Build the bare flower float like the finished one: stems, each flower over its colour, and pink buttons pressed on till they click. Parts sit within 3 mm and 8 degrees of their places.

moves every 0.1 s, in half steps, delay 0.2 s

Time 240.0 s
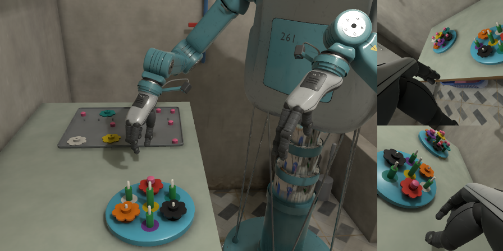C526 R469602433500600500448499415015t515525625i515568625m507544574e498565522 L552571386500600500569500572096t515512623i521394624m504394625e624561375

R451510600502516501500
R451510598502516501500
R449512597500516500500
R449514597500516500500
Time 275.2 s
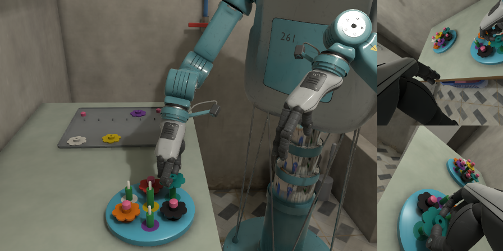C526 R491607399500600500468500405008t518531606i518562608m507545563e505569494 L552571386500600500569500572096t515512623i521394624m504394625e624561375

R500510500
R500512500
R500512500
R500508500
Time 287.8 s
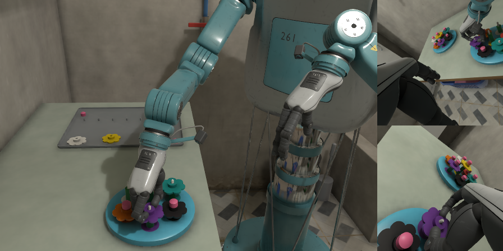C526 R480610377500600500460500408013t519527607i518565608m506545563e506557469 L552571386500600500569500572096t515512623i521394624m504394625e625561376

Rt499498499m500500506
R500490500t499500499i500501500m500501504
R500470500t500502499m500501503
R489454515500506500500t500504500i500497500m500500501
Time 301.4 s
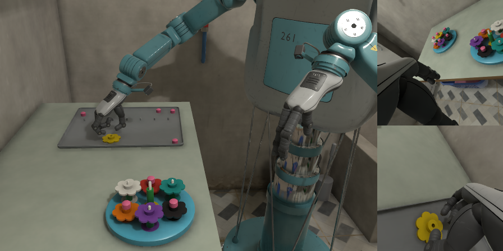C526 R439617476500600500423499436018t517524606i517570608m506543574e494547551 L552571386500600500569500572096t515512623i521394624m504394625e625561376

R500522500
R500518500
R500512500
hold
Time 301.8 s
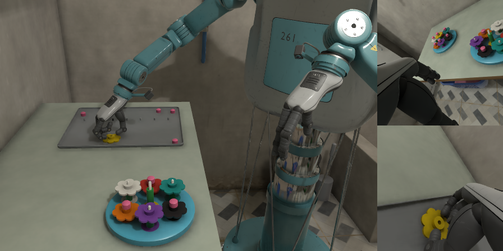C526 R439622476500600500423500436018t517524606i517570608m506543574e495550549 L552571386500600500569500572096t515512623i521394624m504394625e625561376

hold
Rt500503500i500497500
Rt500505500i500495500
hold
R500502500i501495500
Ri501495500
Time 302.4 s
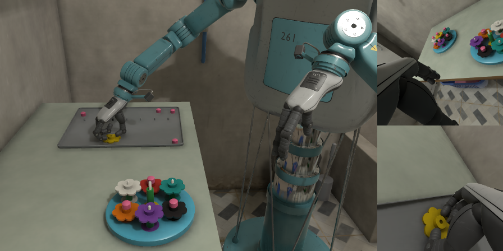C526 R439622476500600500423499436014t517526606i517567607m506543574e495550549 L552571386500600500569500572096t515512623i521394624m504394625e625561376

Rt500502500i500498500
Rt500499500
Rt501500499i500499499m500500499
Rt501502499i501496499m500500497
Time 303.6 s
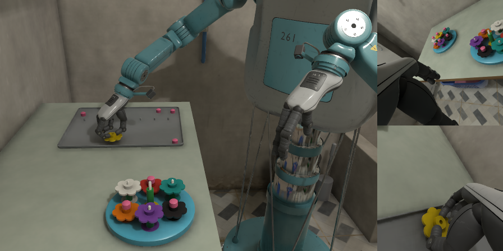C526 R442618470500600500424500435008t518530606i518563607m506544568e495550549 L552571386500600500569500572096t515512623i521394624m504394625e625561376

R547468401500484500500
R547468401500484500500
R547470401500484500500m500501498
R547472401501486498500
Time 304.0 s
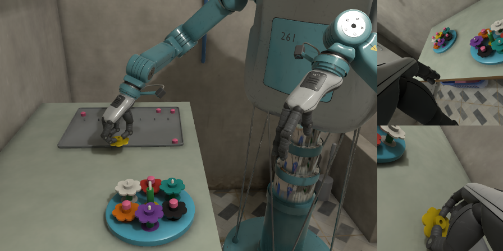C526 R451611450500600500431500427008t518530606i518563608m506544565e493556538 L552571386500600500569500572096t515512623i521394624m504394625e625561376

R547474401500486500500
R547476401498484499500
R547476401498484499500
R547478401500486500500
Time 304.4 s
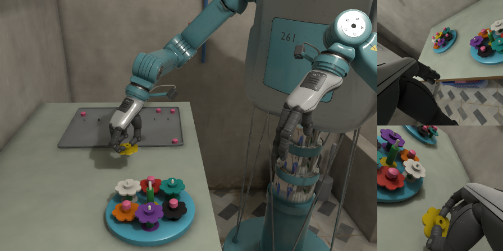C526 R463604427500600500441500419008t518530606i518563608m506545563e493562517 L552571386500600500569500572096t515512623i521394624m504394625e624561376

R549480400500486500500
R547482401500486500500
R545484407500488500500
R540490418498490499500
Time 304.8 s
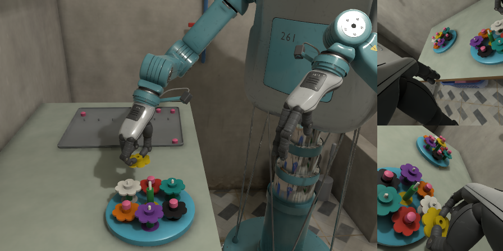C526 R473600405500600500450500414008t518530606i518563608m506545563e494562498 L552571386500600500569500572096t515512623i521394624m504394625e624561376

R529500438498494499500
R518506462
R510504482
hold
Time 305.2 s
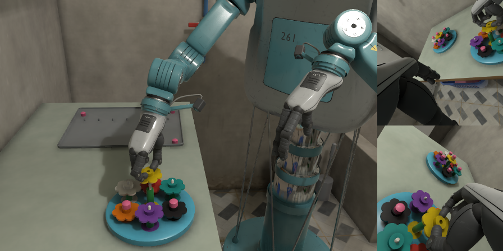C526 R479599392500600500454500411008t518530606i518563608m506545563e497561487 L552571386500600500569500572096t515512623i521394624m504394625e624561376

hold
hold
R498502499
R498504499
R498506499
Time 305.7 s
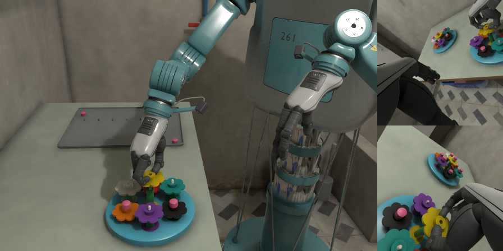C526 R480599391500600500454500411008t518530606i518563608m506545563e498560485 L552571386500600500569500572096t515512623i521394624m504394625e625561376

R498508501
R499510502
R500512500
R500512500
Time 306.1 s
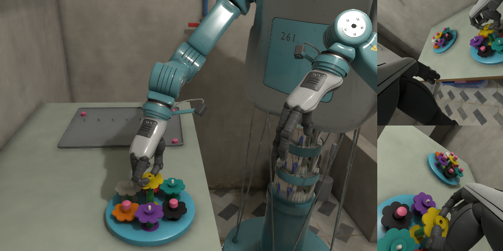C526 R479601391500600500454500411008t518530606i518563608m506545563e498561485 L552571386500600500569500572096t515512623i521394624m504394625e625561376

R500510500
R500510500
R500510500
R500512500
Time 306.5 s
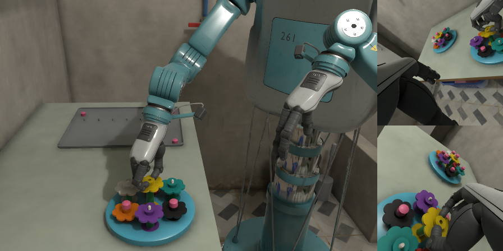C526 R479603391500600500454500411008t518530606i518563608m506545563e499561485 L552571386500600500569500572096t515512623i521394624m504394625e625561376

R500512500
R500508500
hold
hold
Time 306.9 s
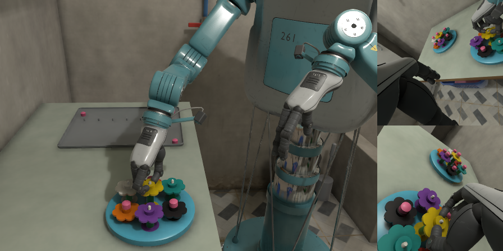C526 R479606391500600500454500411008t518530606i518563608m506545563e499562485 L552571386500600500569500572096t515512623i521394624m504394625e625561376

hold
Rt500502499i500497499
R500502500t501500500i500499500
Rt500499500i500501500
Rt500498500i500502500
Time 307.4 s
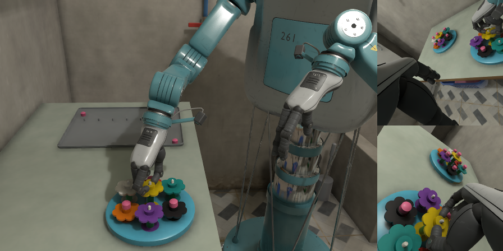C526 R479606391500600500454500411008t518530607i518563608m506545563e500562485 L552571386500600500569500572096t515512623i521394624m504394625e625561376

Rt499497500i500503500
Rt499497500i500503500
Rt499494500i499507500m500499504
Ri499507500m500500506
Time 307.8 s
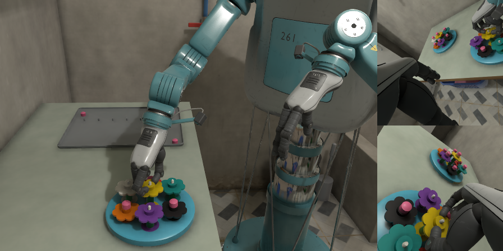C526 R479606391500600500454500411012t518528607i518565608m506545563e500562485 L552571386500600500569500572096t515512623i521394624m504394625e625561376

Rt500497500i499506500m500500506
Ri499503500m500500506
R500490500m500499505e490494499
R500470500t500501500i499500500m500500504
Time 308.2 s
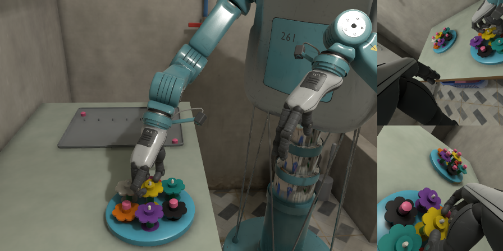C526 R479606391500600500454500411020t517523606i517572608m506544569e500562485 L552571386500600500569500572096t515512623i521394624m504394625e625561376

R498450512t500504499i500496499m500500501
R498438533t500506498i501494498m500500497
R497446543502500501500t500499500i500499500m500500501
R499466537i500501501
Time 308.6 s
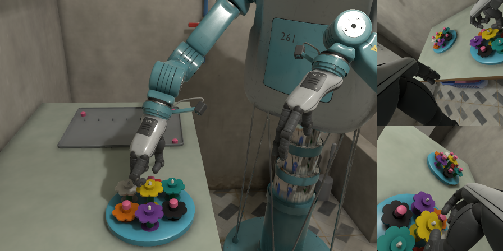C526 R479597394500600500454500411016t517526606i517570607m506544573e496560488 L552571386500600500569500572096t515512623i521394624m504394625e624561375

R499486523
R499496510
hold
hold
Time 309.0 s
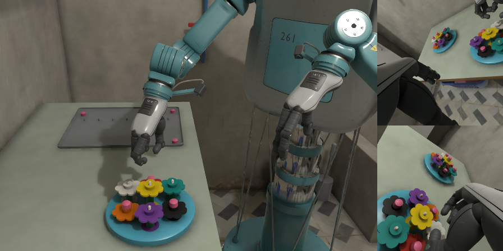C526 R479592399500600500454500411019t517523606i517570608m506544574e494560492 L552571386500600500569500572096t515512623i521394624m504394625e624561375

hold
Rt500500501i500501502
Rt500495509i498508511
Rt501483516i498521516
Rt498472515i499528513
Rt498473508i500522505
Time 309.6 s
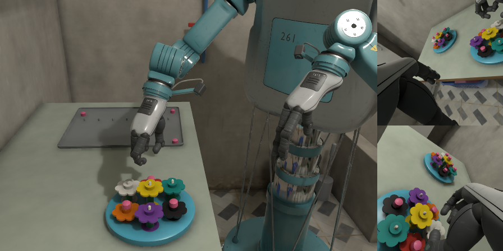C526 R479592400500600500454500411025t517520612i516576616m506544574e494560492 L552571386500600500569500572096t515512623i521394624m504394625e624561375

Rt499482502
hold
Rt499497499i500503499
Rt499498499
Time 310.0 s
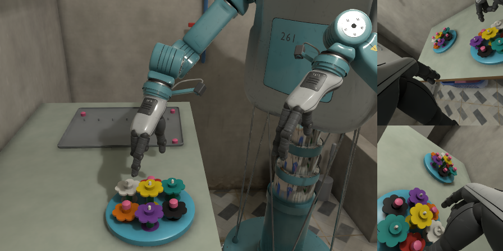C526 R479592400500600500454500411068t516490624i515603624m506544574e494560492 L552571386500600500569500572096t515512623i521394624m504394625e624561375

hold
hold
hold
R500496519t500510502i500489502
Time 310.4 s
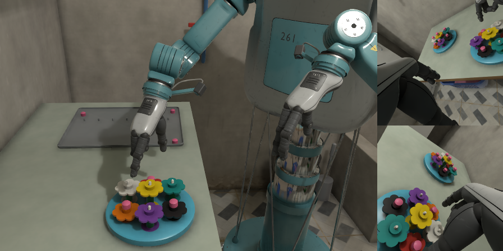C526 R479592400500600500454500411071t515488623i515605623m506544574e494560492 L552571386500600500569500572096t515512623i521394624m504394625e624561375

R500492542500502500500t500516502i500484502
R497496570500508500500t500516501i500484501
R495502593500514500500t500512500i500487500
R495508605500518500500t500511500i500488500
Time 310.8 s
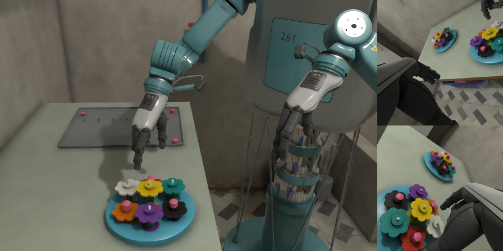C526 R479591406500600500453500412054t515499625i515592625m506544574e493561496 L552571386500600500569500572096t515512623i521394624m504394625e624561375

R495510607500520500500t500513500i500488500
R496512608500520500500t500513500i500488500
R495514607501520498500t500510500i500489500
R495514607501522498500t500509500i500495500
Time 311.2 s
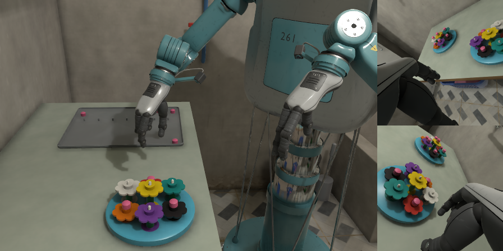C526 R478593428500600500441499419031t515514625i515577625m506544574e494563516 L552571386500600500569500572096t515512623i521394624m504394625e624561375

R496516608502522501500t500500499i500499500
R496516610502522501500t500503499i500494499m500500499e514456605
R494516609500522500500t500501500i500498500m499500500
R495518607500520500500t500503500
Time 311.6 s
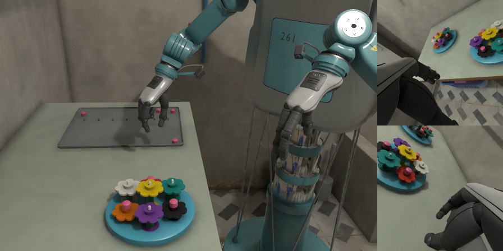C526 R477596451500600500429500429020t515522624i515570625m506544574e497559538 L552571386500600500569500572096t515512623i521394624m504394625e624561375

R495520607502520499500t500500501i500499500
R496520608502522499500t500504499i500494499m500500499
R496520608500522500500t499500500i500499500m501500500
R499520606500520500500t500502500i500502500
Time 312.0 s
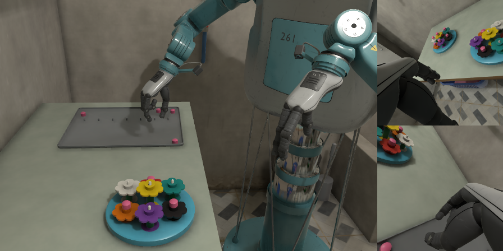C526 R475600477500600500418500443016t515524624i515566625m506543574e502541564 L552571386500600500569500572096t515512623i521394624m504394625e624561375

R496522608502520501500m500500501
R496524610502522501500e601486552
R495524611502522501500e626508540
R495524611502522501500e630518525
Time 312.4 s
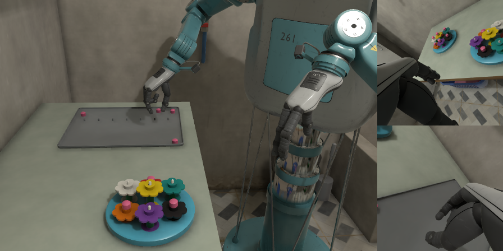C526 R474604499500600499410499456015t515526624i515568625m506543574e517532577 L552571386500600500569500572096t515512623i521394624m504394625e624561375

R496524608502520501500e620518511
R497526597502516501500e600516501
R497526585502510501500e579514495
R498524562500506500500e553514491
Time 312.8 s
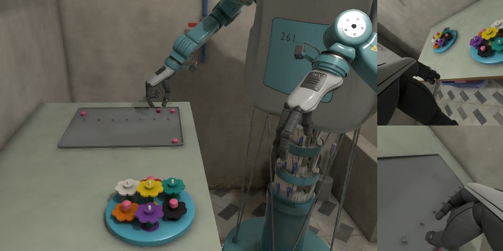C526 R474608519500600499405500468015t515526624i515568625m506543574e537534581 L552571386500600500569500572096t515512623i521394624m504394625e625561375

R499520537e532514491
R499512516e516510495
R499504504e505506497
hold
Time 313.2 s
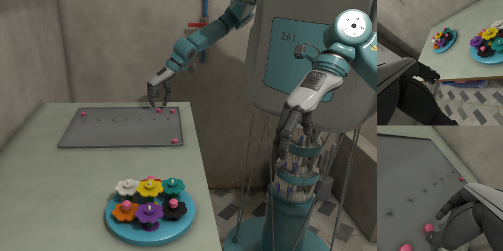C526 R473613531500600499404500472015t515526624i515568625m506543574e550537579 L552571386500600500569500572096t515512623i521394624m504394625e625561376

hold
hold
R501508498
R499516498
R499520498
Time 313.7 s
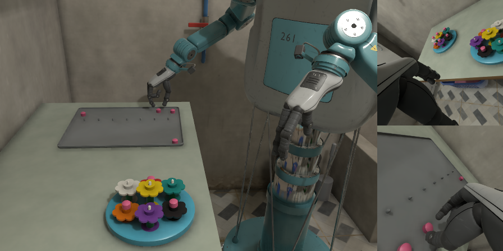C526 R473613531500600499404500472015t515526624i515568625m506543574e550537579 L552571386500600500569500572096t515512623i521394624m504394625e624561375

R500520500
R502518501
R500512500
hold
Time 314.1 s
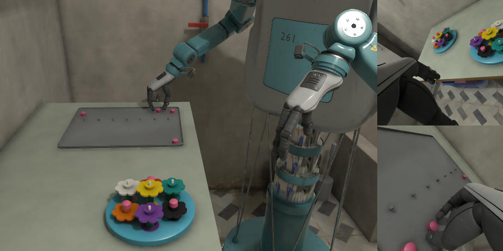C526 R473618531500600499404500472015t515526624i515568625m506543574e550540577 L552571386500600500569500572096t515512623i521394624m504394625e624561375

hold
R500500500
hold
Rt500503500i500499500
Rt500505500i500496500
hold
Rt500504500i500496500
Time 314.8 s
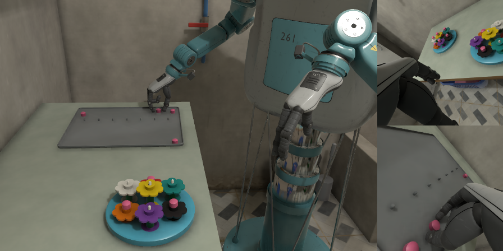C526 R473619531500600499404500472012t515528624i516567625m506543574e550541577 L552571386500600500569500572096t515512623i521394624m504394625e624561375

Rt500504500i500496500
Rt500504500i500496500
Rt500502500i500498500
Rt500504499i500496499m500500499
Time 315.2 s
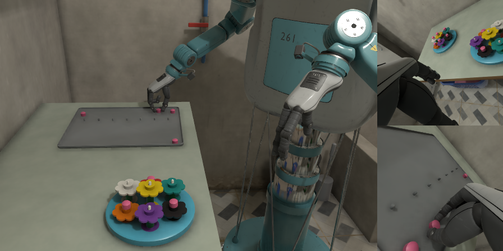C526 R473619531500600499404500472006t515532624i516563625m506543574e550541577 L552571386500600500569500572096t515512623i521394624m504394625e624561375

Rt500509497i501491497m500500497
Rt501512496i502488496
R500498500m500500497
R500490494t501512496i502488496m500500497
R499480483500498500500m500500497
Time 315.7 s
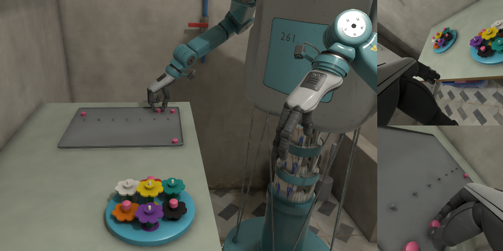C526 R473619531500600499404500472004t515534624i515562625m506544572e550541577 L552571386500600500569500572096t515512623i521394624m504394625e624561375

R498474453500496500500m500500497
R496474424500492500500
R495474400500486500500m500500497
R495476392500480500500
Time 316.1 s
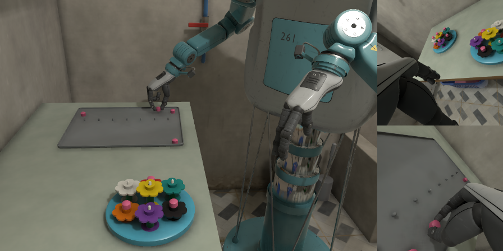C526 R473614524500600499405500470004t515534624i516562625m506544568e548544576 L552571386500600500569500572096t515512623i521394624m504394625e624561375

R495478388500478500500m500500497
R495480388500478500500
R495480388500478500500m500501497
R494482389500478500500
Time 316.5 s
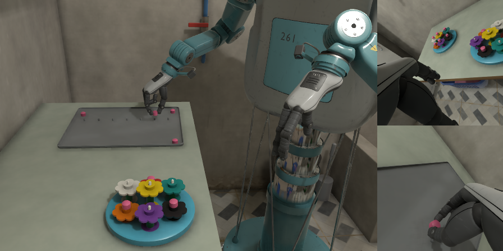C526 R472610504500600500409500458004t515534624i516562625m506544566e539550571 L552571386500600500569500572096t515512623i521394624m504394625e624561375

R494482389500478500500
R495484388499478498500
R495484386499478498500
R495484388498478499500
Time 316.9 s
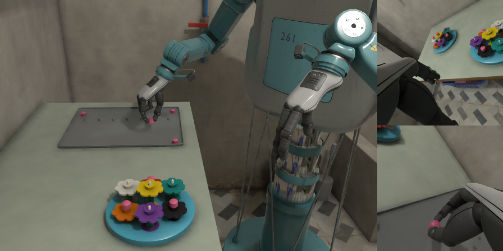C526 R470606477499600500418500443004t515534624i516562625m506545563e519561556 L552571386500600500569500572096t515512623i521394624m504394625e624561375

R495484388498478499500
R495484388500478500500
R495486386499478502500
R495486386498478501500
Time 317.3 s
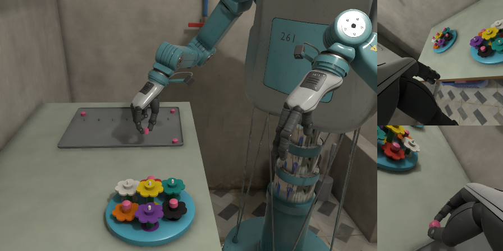C526 R470603456500600500427501432004t515534624i516562625m506545563e510566541 L552571386500600500569500572096t515512623i521394624m504394625e624561375

R495486388498478499500
R495488388498478499500
R495490388498478499500
R495492388500480500500
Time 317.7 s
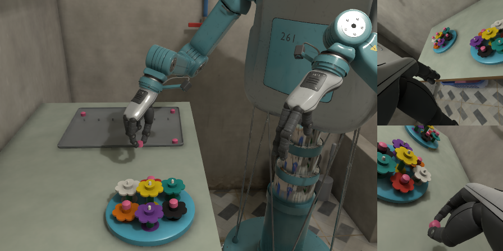C526 R468600429500600501441501419004t515534624i516562625m506545563e500568514 L552571386500600500569500572096t515512623i521394624m504394625e624561375

R495494394499484502500
R495498406498488501500
R498504430
R499508456
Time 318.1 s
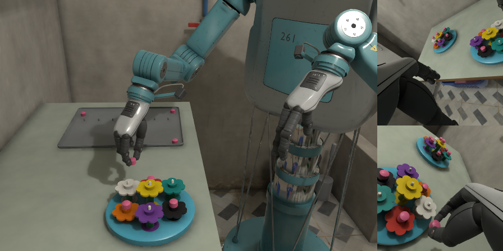C526 R467599408500600501451501413004t515534624i516562625m506545563e498565497 L552571386500600500569500572096t515512623i521394624m504394625e624561375

R498508480
R499504496
R500500500500500500500
hold
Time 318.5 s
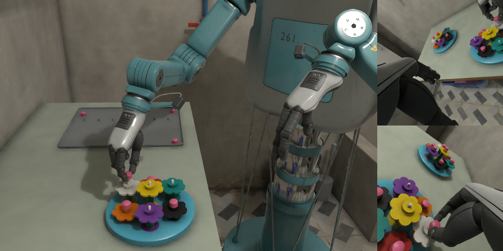C526 R467600397500600500454500411004t515534624i516562625m506545563e498562487 L552571386500600500569500572096t515512623i521394624m504394625e624561375

hold
R500502500
R500504500
R500506500
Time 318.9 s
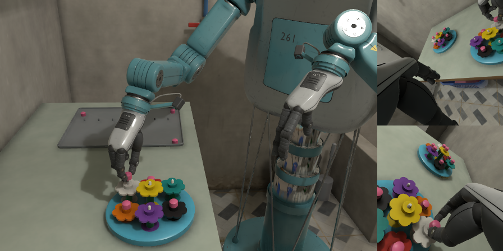C526 R467600397500600500454500411004t515534624i516562625m506545563e498562487 L552571386500600500569500572096t515512623i521394624m504394625e624561375

R500508500
R500510500
R500510500
R500508500
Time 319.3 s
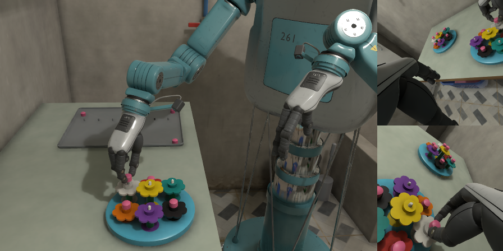C526 R467601397500600500454500411004t515534624i516562625m506545563e499562487 L552571386500600500569500572096t515512623i521394624m504394625e624561375

R500508500
R500506500
hold
hold
